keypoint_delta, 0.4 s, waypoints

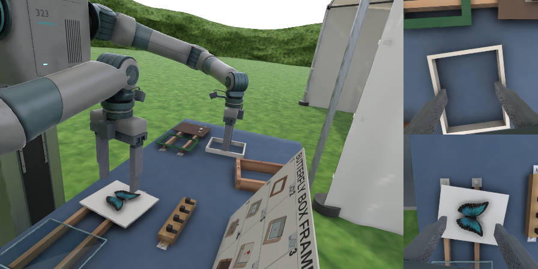R -168 347 523, -1 100 -1, 88 0 -47, 87. L 144 406 924, 0 100 0, 23 0 97, 88. Base. Camera 434, 4 37 93, 99 -10 0

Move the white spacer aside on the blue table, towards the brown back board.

R501501502496500503504499499 L501513500498499492502500511 B500500500
